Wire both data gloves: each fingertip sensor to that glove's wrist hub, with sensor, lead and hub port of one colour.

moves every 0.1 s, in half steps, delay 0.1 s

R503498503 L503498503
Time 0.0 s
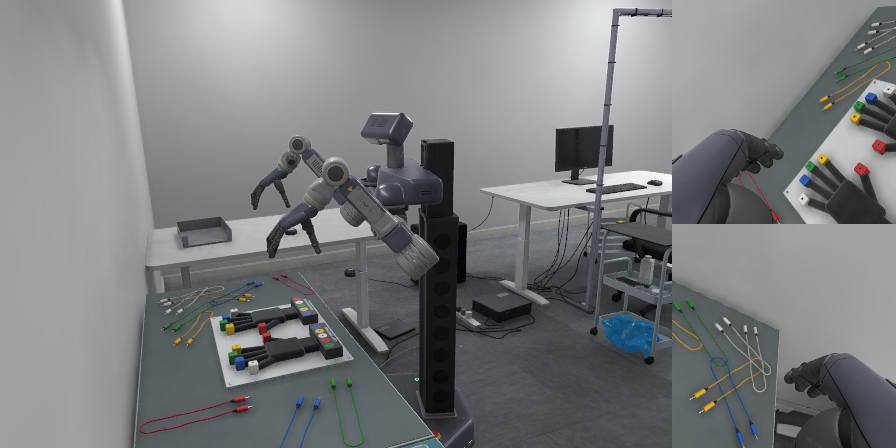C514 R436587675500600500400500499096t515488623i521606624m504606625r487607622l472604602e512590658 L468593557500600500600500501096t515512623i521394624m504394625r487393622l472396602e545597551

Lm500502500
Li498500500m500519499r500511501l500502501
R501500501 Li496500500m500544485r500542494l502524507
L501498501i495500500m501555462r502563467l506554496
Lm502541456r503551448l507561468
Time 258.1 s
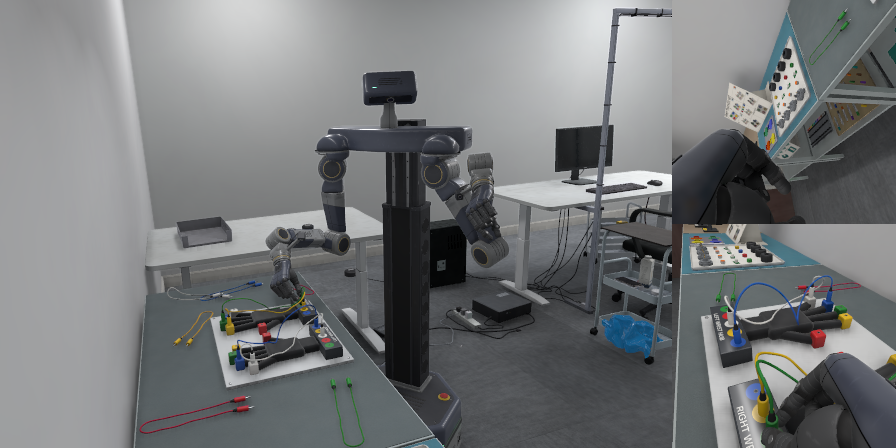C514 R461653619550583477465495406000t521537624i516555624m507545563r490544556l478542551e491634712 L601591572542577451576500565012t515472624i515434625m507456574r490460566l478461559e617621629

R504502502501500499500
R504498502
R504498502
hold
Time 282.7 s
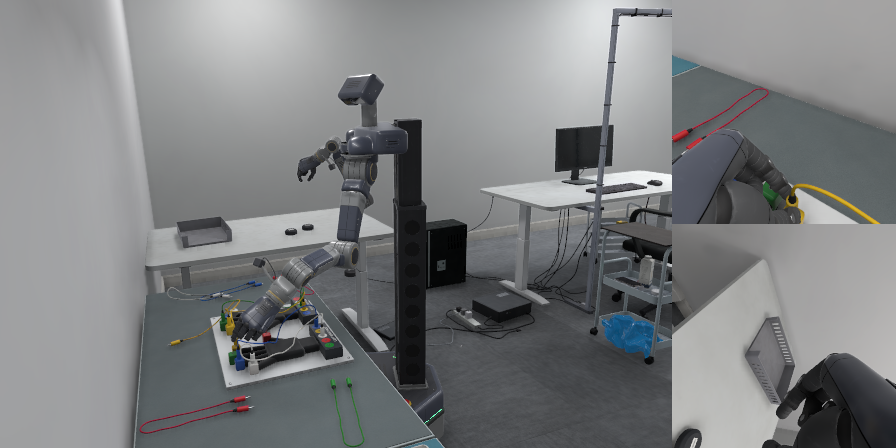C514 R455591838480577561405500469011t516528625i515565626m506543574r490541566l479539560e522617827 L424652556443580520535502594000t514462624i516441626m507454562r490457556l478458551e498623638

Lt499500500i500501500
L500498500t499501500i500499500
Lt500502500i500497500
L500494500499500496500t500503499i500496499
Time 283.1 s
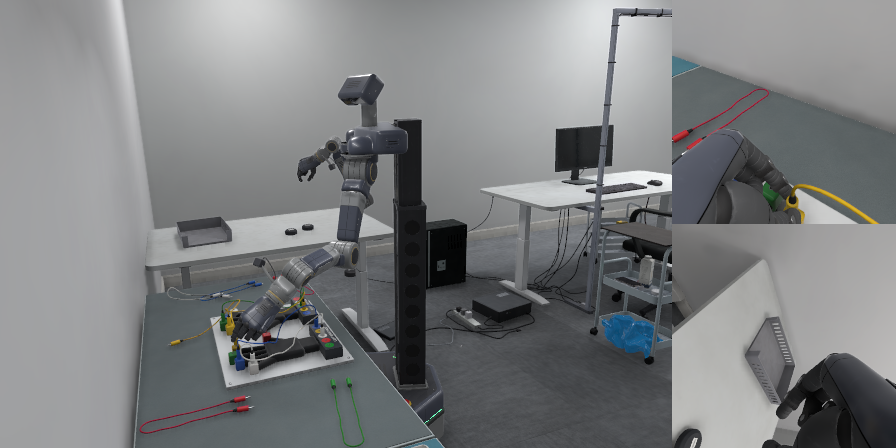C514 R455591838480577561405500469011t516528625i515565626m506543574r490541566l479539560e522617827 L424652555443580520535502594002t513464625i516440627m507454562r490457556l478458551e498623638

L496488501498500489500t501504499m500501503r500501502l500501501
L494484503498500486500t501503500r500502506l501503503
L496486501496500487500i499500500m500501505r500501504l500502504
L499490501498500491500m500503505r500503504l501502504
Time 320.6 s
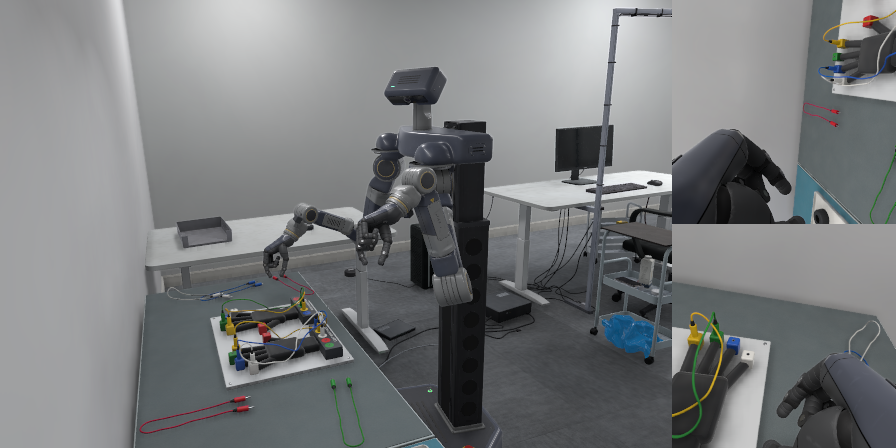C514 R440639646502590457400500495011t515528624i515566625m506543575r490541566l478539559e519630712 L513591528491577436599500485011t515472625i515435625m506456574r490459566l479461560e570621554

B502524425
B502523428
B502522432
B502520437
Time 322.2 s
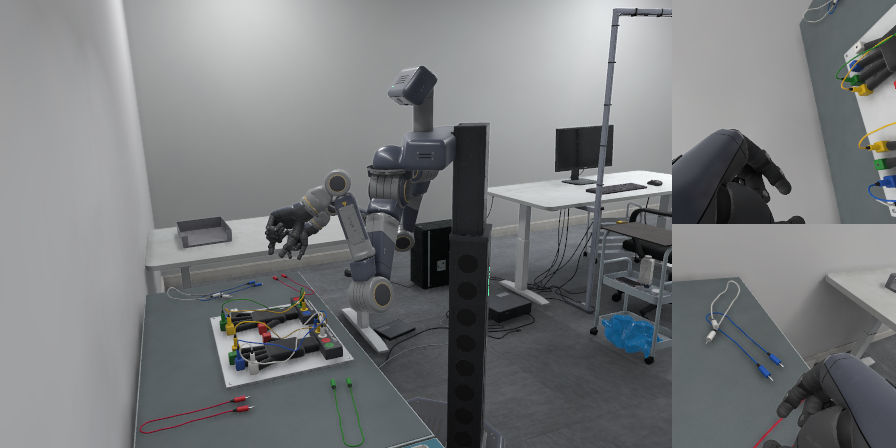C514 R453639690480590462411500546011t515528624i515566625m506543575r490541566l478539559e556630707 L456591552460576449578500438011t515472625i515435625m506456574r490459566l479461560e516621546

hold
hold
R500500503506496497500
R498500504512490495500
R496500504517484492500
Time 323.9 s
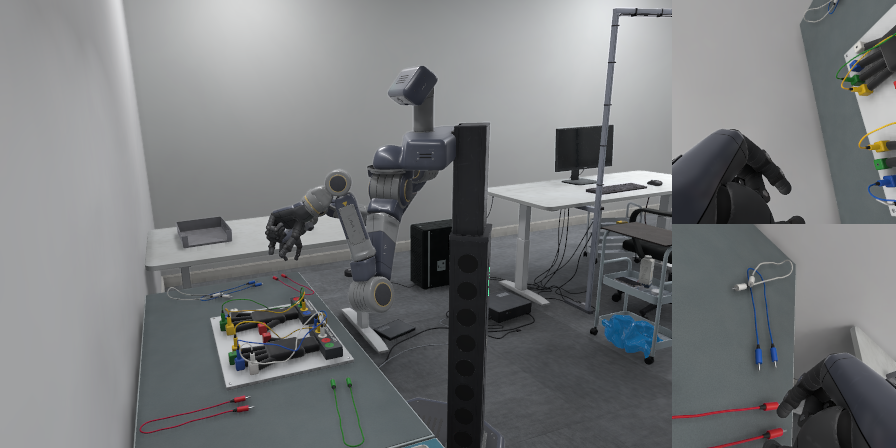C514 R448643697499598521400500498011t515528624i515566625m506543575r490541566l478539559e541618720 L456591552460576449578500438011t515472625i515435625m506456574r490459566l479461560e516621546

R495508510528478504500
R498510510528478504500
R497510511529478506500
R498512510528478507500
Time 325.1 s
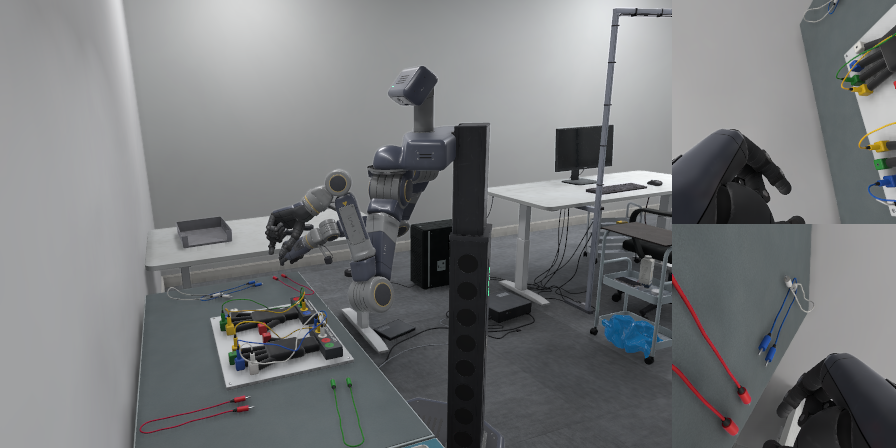C514 R443652706460563567414500449011t515528624i515566625m506543575r490541566l478539559e552621724 L456591552460576449578500438011t515472625i515435625m506456574r490459566l479461560e516621546

R495534512508492506500
R498522510
R501506501
hold
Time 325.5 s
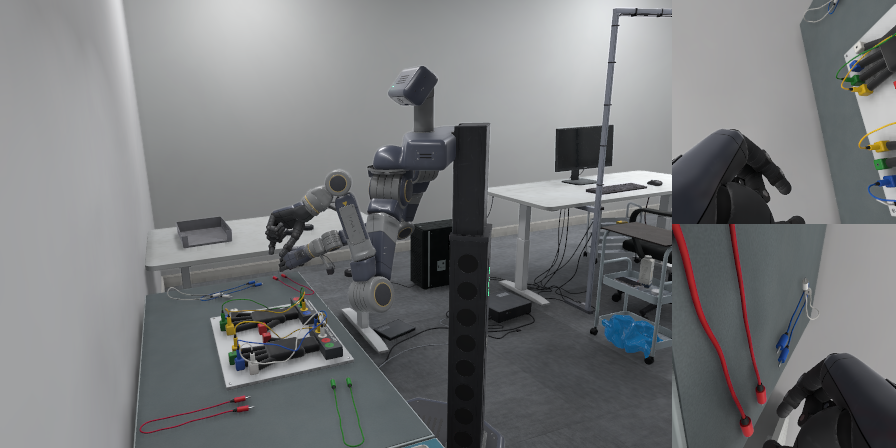C514 R441659708453556568418500443011t515528624i515566625m506543575r490541566l478539559e556622723 L456591552460576449578500438011t515472625i515435625m506456574r490459566l479461560e516621546

hold
R497510508499494501500t500502500i500497500
R494520514497490503500t500505499i500495499m500500499
R495526515497490503500t500502500i500498500m501500500
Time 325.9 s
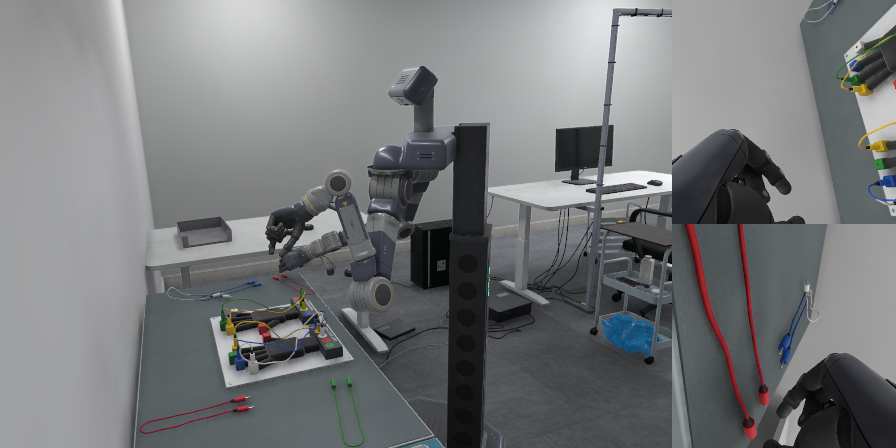C514 R441660709452556567419500442011t515528624i515566625m506543575r490541566l478539559e556622724 L457591552460576449578500438011t515472625i515435625m506456574r490459566l479461560e516621546

R497528511t501507498i501494498m500500499
R497522505499496501500t500498500i500501500m500500501
R500518500t501506498i501494498m500500499r500500499l501500499
R503514500t501512497i502489497m500500497r500500497l501500497
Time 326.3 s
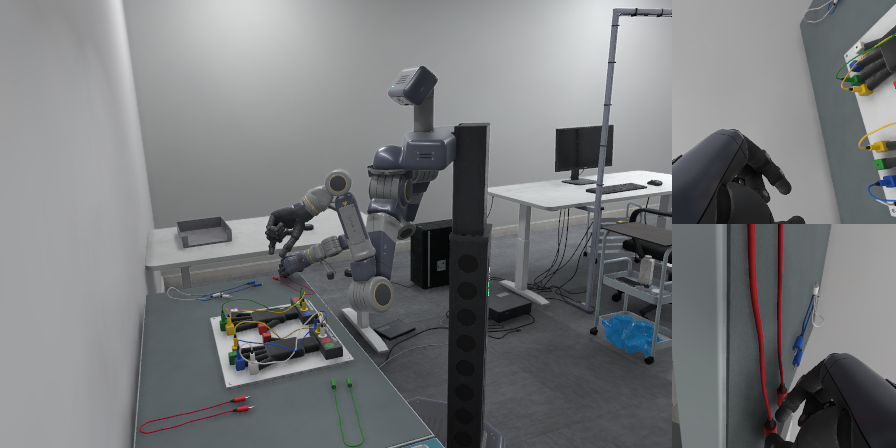C514 R439666711447556564422498437004t516533623i516561624m506543574r490541566l478539559e557622723 L456591552460576449578500438011t515472625i515435625m506456574r490459566l479461560e516621546

R503508500t502519494i503482494
R503506500500500500500t502513496i502487496m500500497r500500497l501500497
Rt501508498i501490497m500500497r500500497l500500498
Rt501504499i500494498m500500497l500500498
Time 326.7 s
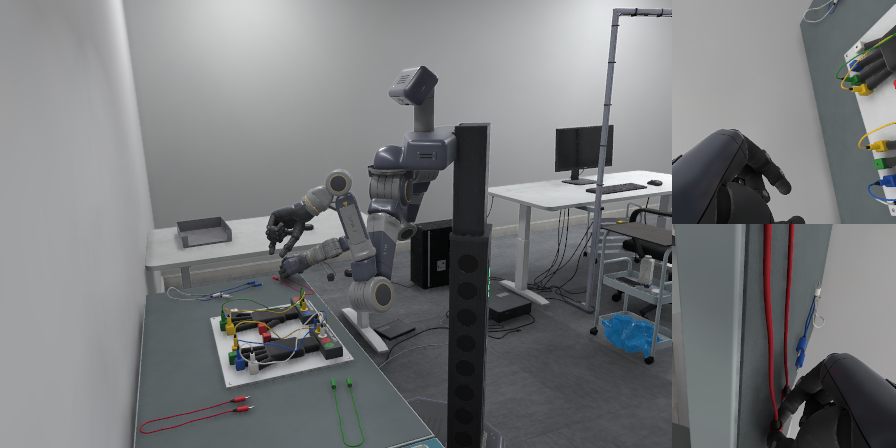C514 R439667711446556564422497437000t515537623i516558624m506543570r490540562l479539556e558623722 L457591551460576449578500438011t515472625i515435625m506456574r490459566l479461560e516621546

R501506501t501502499i500497499m500500497r500500497l500500498
Rm500500497l500501498
R503508503t502508498i501493498m500500497r500501498
R504510502t503512497i502490497m500500497r500501498l500501498
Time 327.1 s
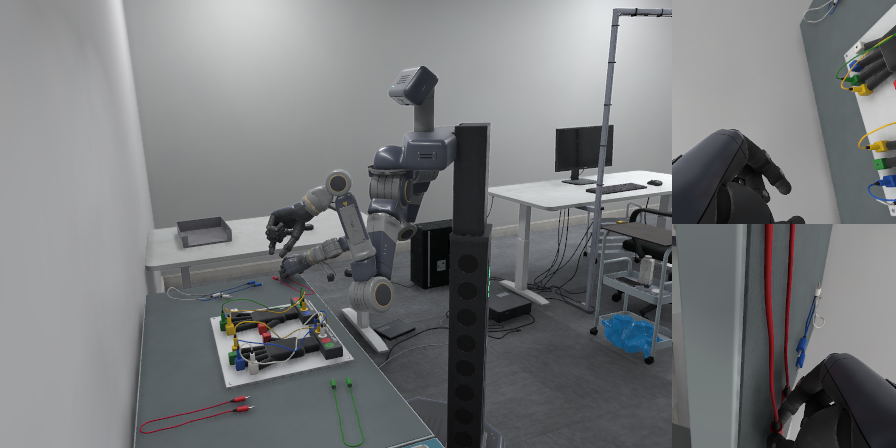C514 R439667711446556564422497437001t514535623i516558624m506544567r490540559l479540553e558623722 L457591552460576449578500438011t515472625i515435625m506456574r490459566l479461560e516621546

Rr500501498
Rt502512496i502488496m500501498r500501498l500501498
R501512501
Rr500501499
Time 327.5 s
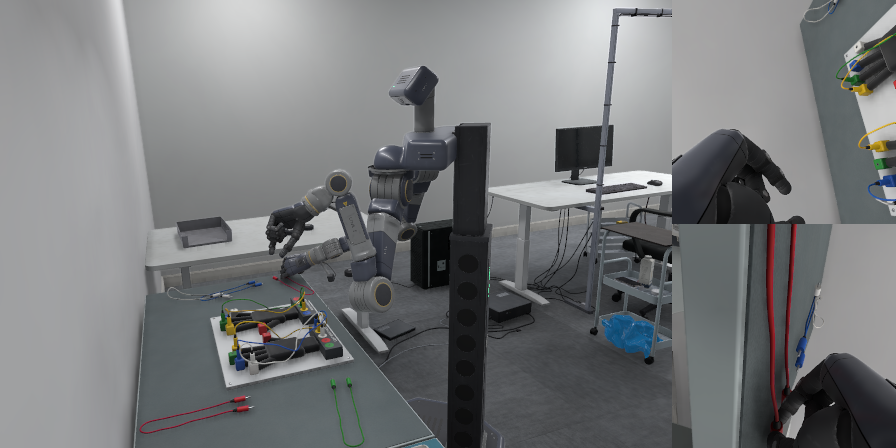C514 R439667711446555564422497437000t514536623i516558624m507544564r490541557l478541552e558624722 L457591551460576449578500438011t515472625i515435625m506456574r490459566l479461560e516621546

Rt503512496m500501499r500501499
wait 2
R503498503
R503480500497502497500
R503458489492502494500
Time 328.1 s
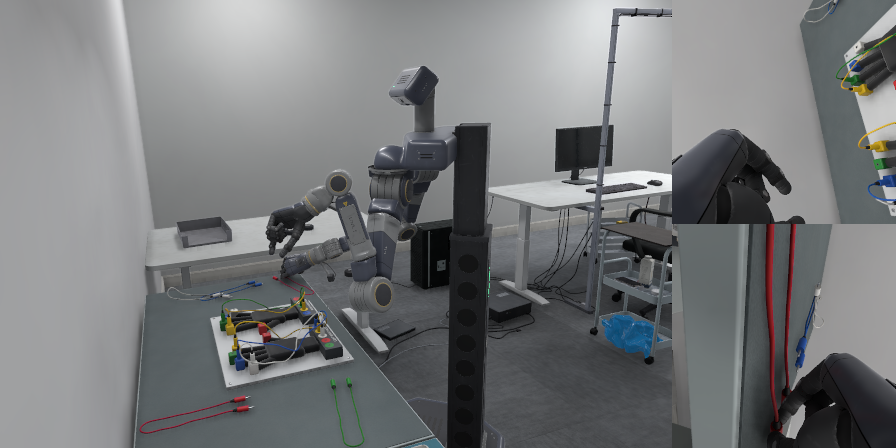C514 R439667711447556564422497437000t514536623i516558624m507545563r490543556l478541551e558623722 L457591552460576449578500438011t515472625i515435625m506456574r490459566l479461560e516621546

R509442474487502488500t501508498i501492498e470458548
R512444460480502483500t501504499i501496499
R513452448474502477500m500499501
R513460443472502477500r500500501l500500501
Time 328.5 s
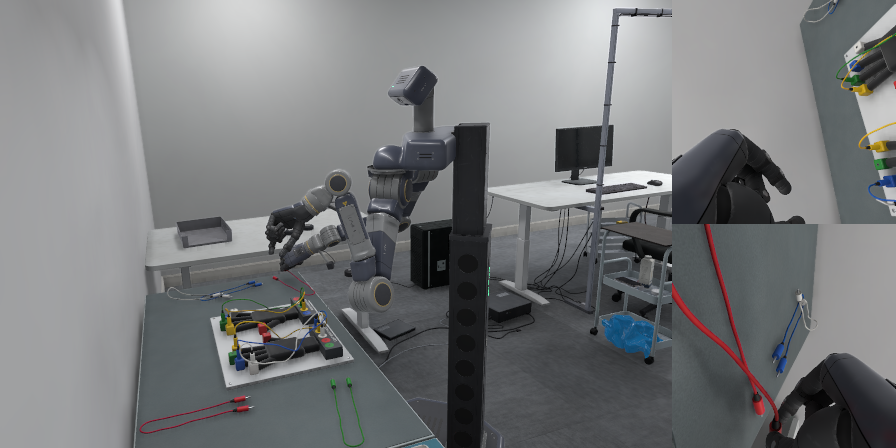C514 R441657705452566558421497439001t515536624i516558625m507545563r490543556l478541551e553616730 L457591552460576449578500438011t515472625i515435625m506456574r490459566l479461560e516621546

R513466440472502477500
R515468441472504477500t500505499
R515470441472504477500
R515474438470502479500m500500501
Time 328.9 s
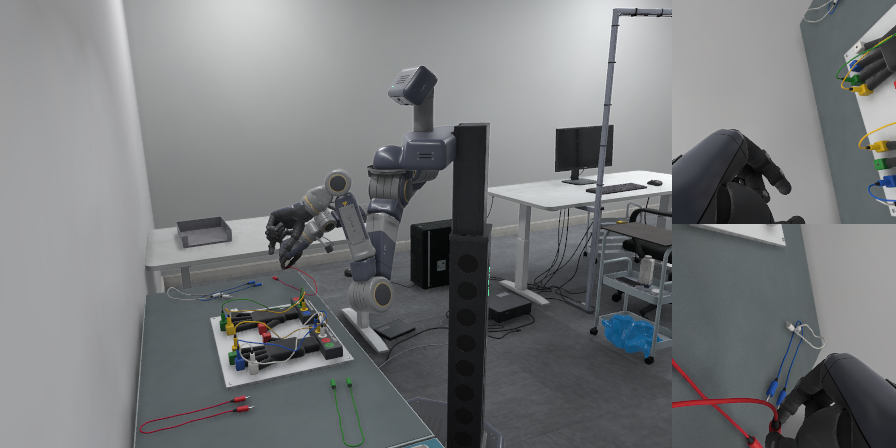C514 R444650692467584543419498441001t515535624i516558625m507544564r490542557l478542552e543610733 L456591552460576449578500438011t515472625i515435625m506456574r490459566l479461560e516621546

R515474438470502479500
R513476440470504479500e465486491
R513478440470504479500
R513478440470504479500
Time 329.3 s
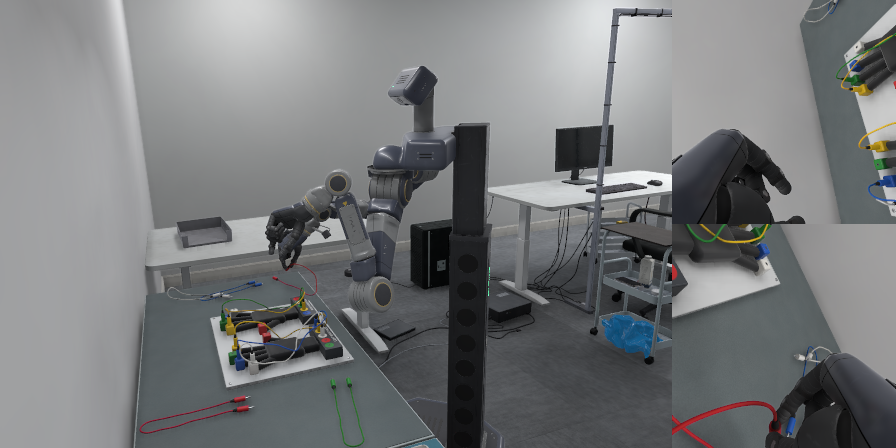C514 R447645679481595525418499442001t515535624i516558625m507544564r490542557l478542552e536607731 L456591552460576449578500438011t515472625i515435625m506456574r490459566l479461560e516621546

R513480440470504479500
R516482440471504480500
R516484440470504481500
R515486441469504480500
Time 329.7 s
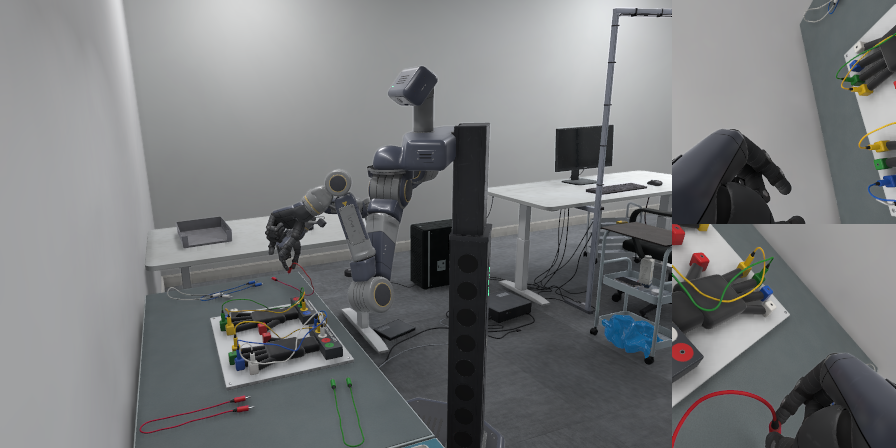C514 R451641663499600501416500445001t515536624i516558625m507544564r490542557l478542552e530607727 L456591552460576449578500438011t515472625i515435625m506456574r490459566l479461560e516621545

R515486441469504480500
R513488443470504481500e490506480
R514492444470502481500e494508481
R514498447468504483500e500514479
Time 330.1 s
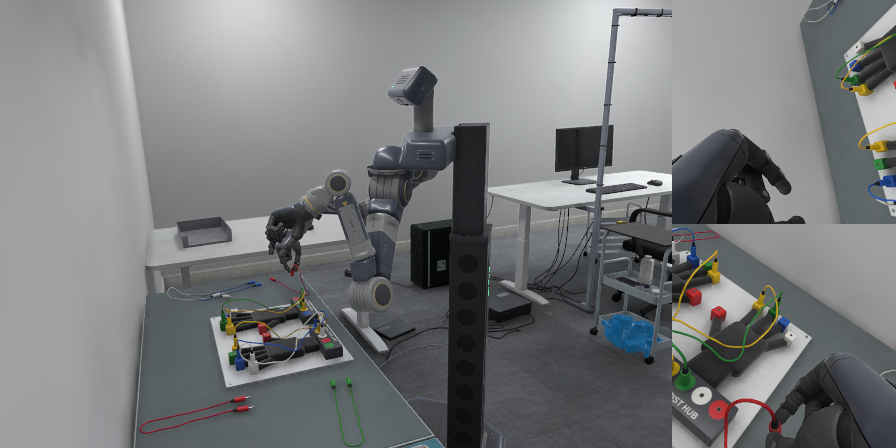C514 R454638648514596477415500448001t515536624i516558625m507544564r490542557l478542552e527609722 L456591552460577449578500438011t515472625i515435625m506456574r490459566l479461560e516621546

R514504447468504483500
R512520457474504486500
R512540468479502489500
R505544485486502494500
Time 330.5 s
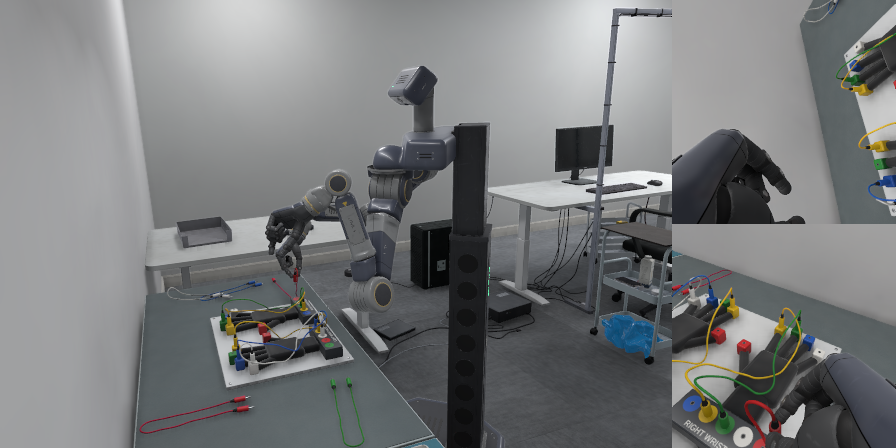C514 R457639636525586456413500450001t515536624i516558625m507544564r490542557l478542552e528613716 L456591552460576449578500438011t515472625i515435625m506456574r490459566l479461560e516621546

R502540496
R503524500
R504508502501500501500
hold
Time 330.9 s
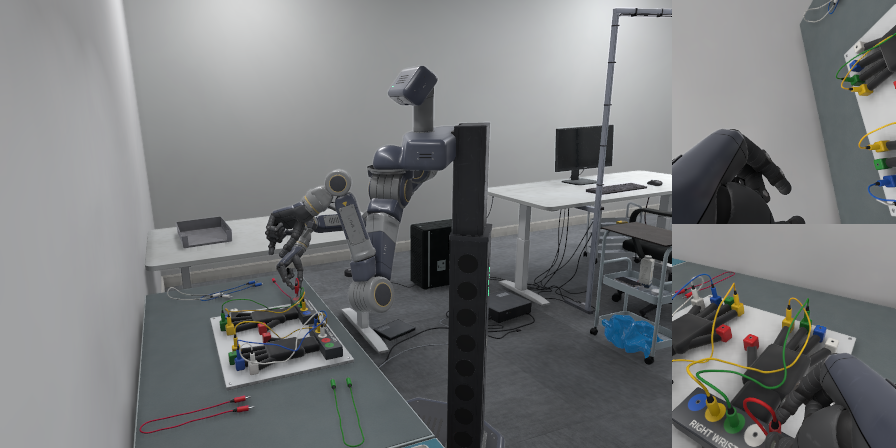C514 R457647633528582451413500451001t515536624i516558625m507544564r490542557l478542552e531616713 L456591552460577449578500438011t515472625i515435625m506456574r490459566l479461560e516621546

hold
R500500503499500499500
R500502506
R500504506
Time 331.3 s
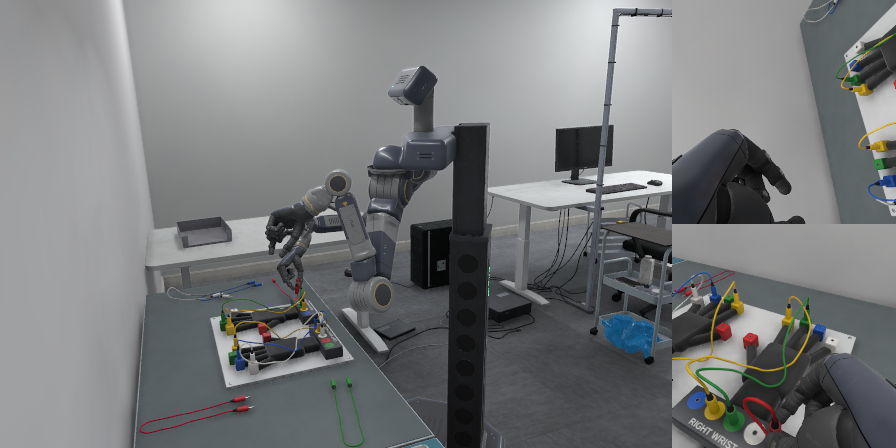C514 R457648634528583451413500451001t515536624i516558625m507544564r490542557l478542552e531616713 L456591552460576449578500438011t515472625i515435625m506456574r490459566l479461560e516621546

R501502504497500500500
hold
hold
hold
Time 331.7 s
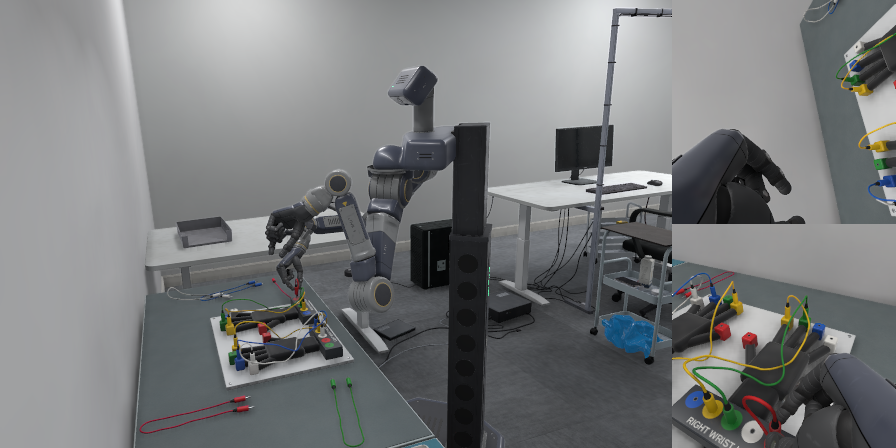C514 R457648634528582450413500451001t515536624i516558625m507544564r490542557l478542552e531617713 L456591552460576449578500438011t515472625i515435625m506456574r490459566l479461560e516621546

R503504500t501508497i501491497l501500500
R503508500t501509497m500500499r499500499
R503510500
R503510500i501491497m500501499r500501499l500500499
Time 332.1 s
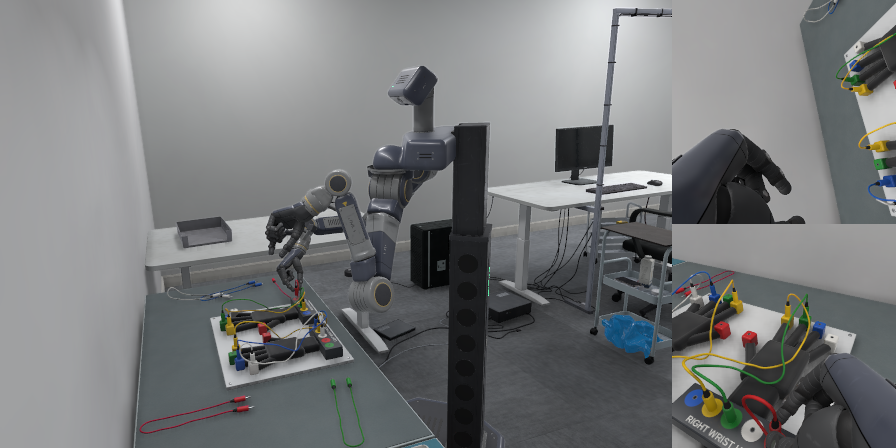C514 R457649634528582450413500451000t515536624i516558625m507544564r490542557l478542552e532617713 L456591552460576449578500438011t515472625i515435625m506456574r490459566l479461560e516621546

R503510500
R503512500t501510497i502490497
Rt500512496i502488496
R504508502t500515495i503485494
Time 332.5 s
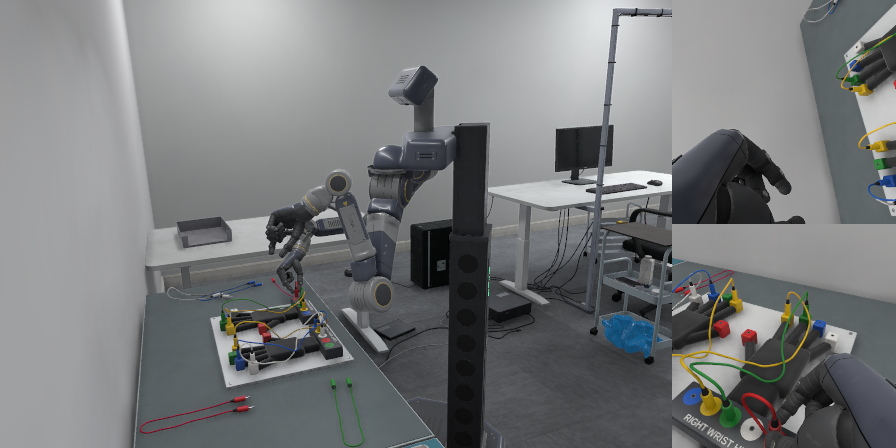C514 R457651634528582449413499451000t516536624i516558625m507545563r490543556l478542551e532617713 L457591552460576449578500438011t515472625i515435625m506456574r490459566l479461560e516621546

R504500502t500517494i502483493
R504496502t501519493i503481492
Rt502521492i504479491
Rt501518493i503482492m500500499
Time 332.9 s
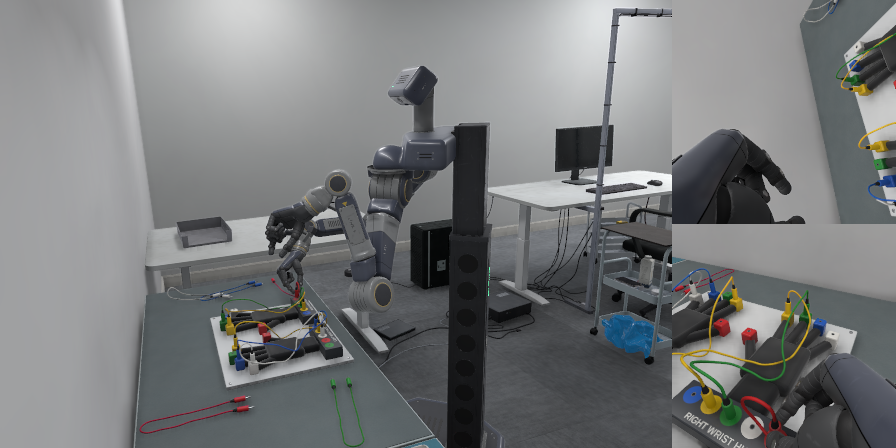C514 R457651634528582450413500451000t515537624i516557625m507545563r490543556l478542551e532618713 L456591552460577449578500438011t515472625i515435625m506456574r490459566l479461560e516621546

Rt501511496i502489496
Rt500508497i501492497
R501498501t500506498i501494498
Rt500503499i500498499
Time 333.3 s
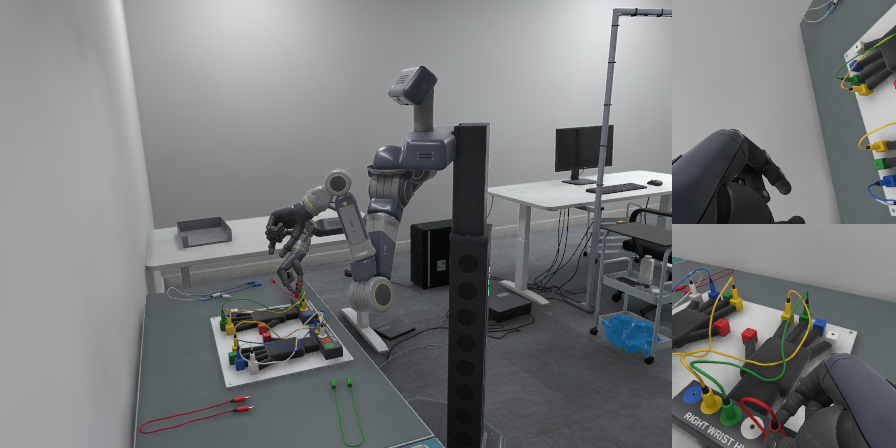C514 R457651634528582450413500451001t515536624i516557625m507545562r490543556l478542551e532618713 L456591552460576449578500438011t515472625i515435625m506456574r490459566l479461560e516621546

R503500500t501500500i500501500
R503500500t500499500i500502500
R503498500501500501500t500499500
R501492499505500503500
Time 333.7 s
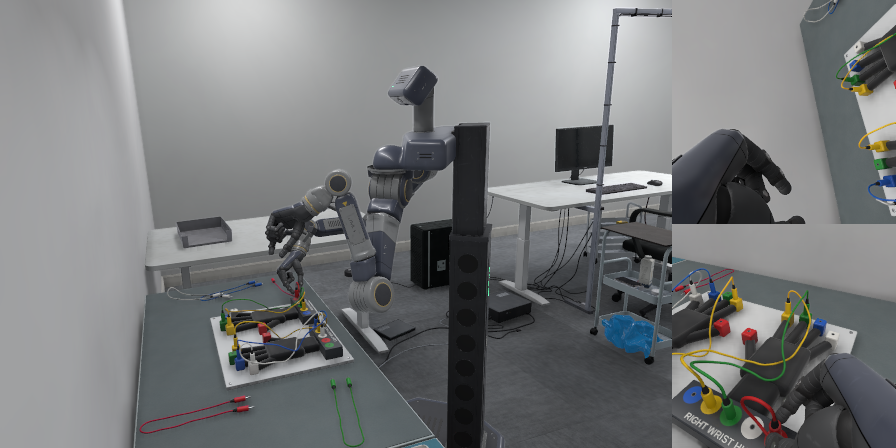C514 R457651634528582450413500451002t515535624i516559625m507545562r490543556l478542551e532618712 L456591552460576449578500438011t515472625i515435625m506456574r490459566l479461560e516621546

R503486497507500505500
R506484497507500505500
R506488497507500505500i500499500
R504494499504500502500t500499500i499500500m500500503r500499502l500499501
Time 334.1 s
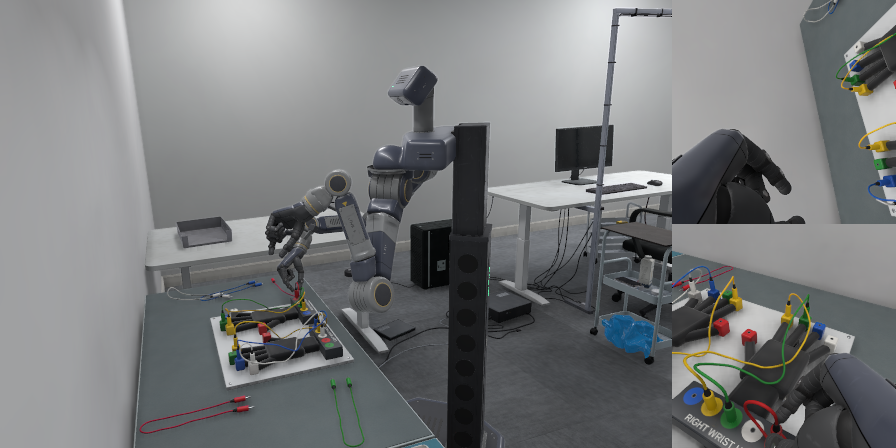C514 R457649634526585454413500451003t515534624i516560625m507545562r490543556l478542551e531617713 L456591552460577449578500438011t515472625i515435625m506456574r490459566l479461560e516621546

R503500500t500498500i499501500m500500505r500498506l501498505
Ri499502500m500499508r500499504l500499504
R501500501m500499504r500497504l500499503
Rm500498505r500498504l500500502
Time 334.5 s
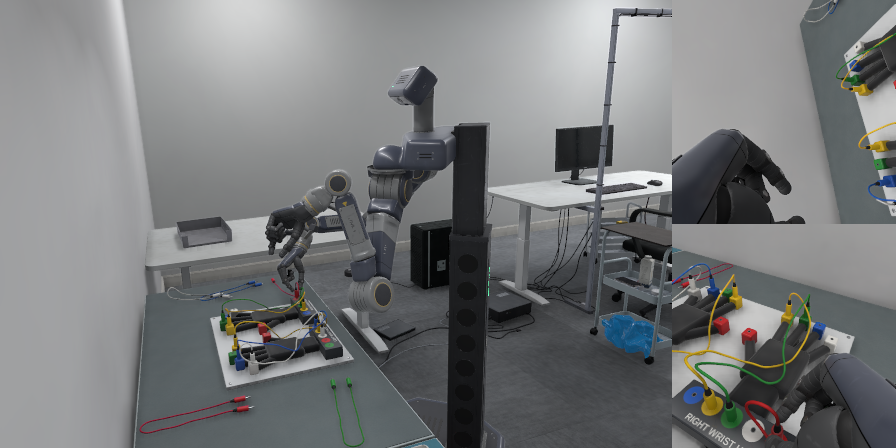C514 R458649633525586455413500451005t515533624i516561625m507545567r490542561l478540555e531617713 L456591552460576449578500438011t515472625i515435625m506456574r490459566l479461560e516621546

Rm499499504
Rt500503501i500498501m499500505r500501504l501499504
Ri500497501
R500496500t500504500i500496500
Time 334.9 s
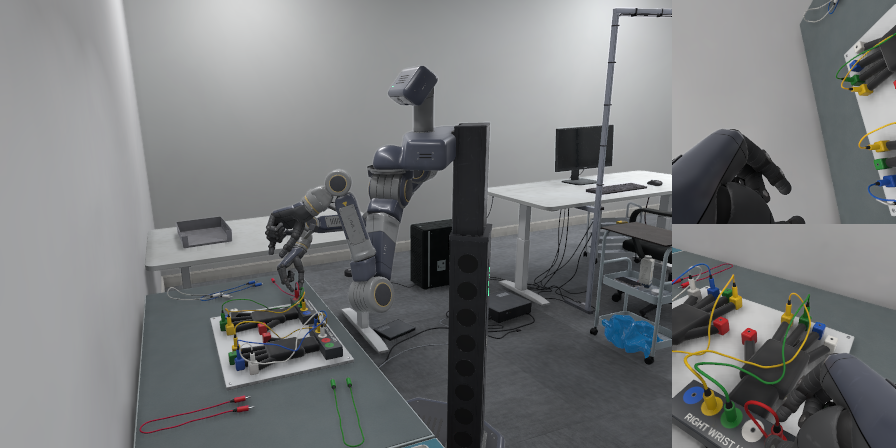C514 R457649633525586455413500451004t515533624i515561626m506543574r490540565l479539558e531617713 L456591552460576449578500438011t515472625i515435625m506456574r490459566l479461560e516621546

Rt500506500i501493500
Ri501494500
Rt500503500i501494500
Rt501508497i502491496m500500499r500500499l500501499
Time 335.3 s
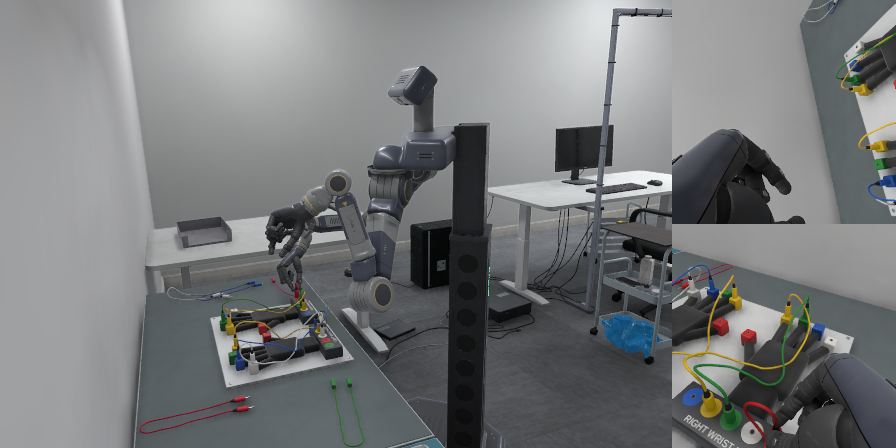C514 R457648633525586455413500451000t515537625i516556627m506544575r490541566l479539559e531616713 L456591552460576449578500438011t515472625i515435625m506456574r490459566l479461560e516621546

R504506502t502517493i503483492m500500497r500500497l500501498
R504512502t503525489i504477488l501500497
R503516503501500499500t502522491i503480491m500500497r500500497l501500497e497498503
R503520503t502523490i504477489m500500497r500500497
